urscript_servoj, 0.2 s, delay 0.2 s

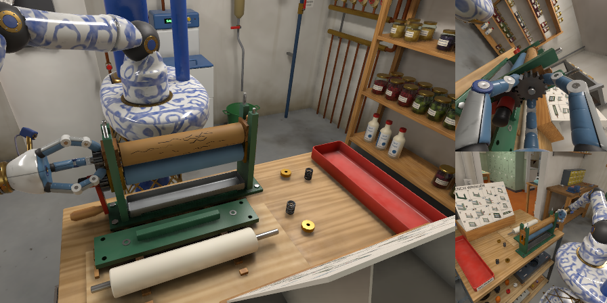R joints 63 70 22 75 34 108 -82, 418 -166 163, 0 100 0, 87 0 49, 40, tips 0 -28 146, 25 15 146, -23 14 147. Torso joints 585. Base. Camera 987 -124 519, -77 34 -54, 39 92 2
servoj([1.1000, 1.2217, 0.3906, 1.3170, 0.6006, 1.8893, -1.4377])
rq_move(183)
set_thumb([0.000, -0.028, 0.146])
set_index([0.025, 0.015, 0.146])
set_middle([-0.023, 0.014, 0.147])
set_torso([0.585])
set_base([0.000, 0.000, 0.0000])

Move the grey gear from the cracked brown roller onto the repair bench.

servoj([1.1032, 1.2363, 0.3878, 1.2740, 0.5976, 1.9185, -1.4247])
rq_move(209)
set_thumb([0.000, -0.003, 0.133])
set_index([-0.007, -0.004, 0.127])
set_middle([0.009, -0.006, 0.125])
set_base([0.000, 0.000, 0.0003])
